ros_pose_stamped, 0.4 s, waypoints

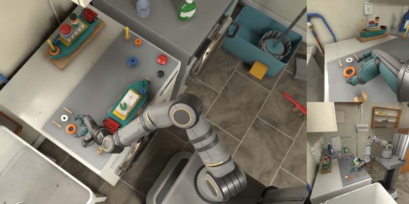R 615 120 43, 57 48 -67, 65 -76 0, 37, tips 13 5 104, 13 72 105, 6 37 62. Base. Camera 244 220 1264, 14 -28 -95, -82 -57 5
pose: {position: {x: 0.6152, y: 0.1199, z: 0.0431}, orientation: {x: -0.856, y: -0.316, z: -0.383, w: 0.142}}
gripper: {position: 0.0365}
thumb: {thumb_x: 0.0132, thumb_y: 0.0054, thumb_z: 0.1044}
index: {index_x: 0.0130, index_y: 0.0724, index_z: 0.1054}
middle: {middle_x: 0.0056, middle_y: 0.0365, middle_z: 0.0619}
base: {forward: 0.0000, left: 0.0000, turn_left: 0.000}

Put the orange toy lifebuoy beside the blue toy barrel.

pose: {position: {x: 0.6281, y: 0.1303, z: 0.0288}, orientation: {x: -0.857, y: -0.315, z: -0.384, w: 0.141}}
gripper: {position: 0.0313}
thumb: {thumb_x: 0.0132, thumb_y: 0.0104, thumb_z: 0.1044}
index: {index_x: 0.0130, index_y: 0.0689, index_z: 0.1054}
middle: {middle_x: 0.0056, middle_y: 0.0366, middle_z: 0.0620}
